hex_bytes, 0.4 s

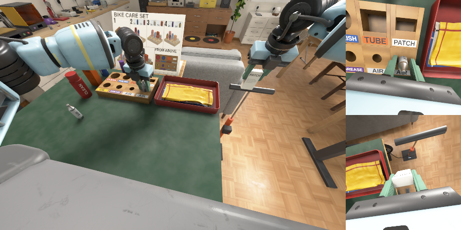R 307 258 391, 6 97 25, 98 -1 -21, 43. L -138 361 451, 3 99 10, 94 0 -35, 34. Base. Head 12 52. Camera 416, 0 79 61, 100 0 0

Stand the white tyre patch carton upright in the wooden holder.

800800800800800800A128027FE7DD800800800AB1800800800800800
